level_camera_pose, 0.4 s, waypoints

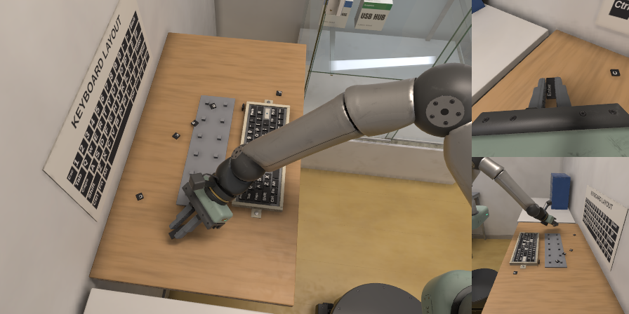R -132 756 247, -69 57 -44, -54 0 84, 15. Base. Camera 1652, -1 87 49, 100 1 0
R467689312431557456446500584015 B500500500

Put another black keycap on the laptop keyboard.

R478688329419557492490501600000
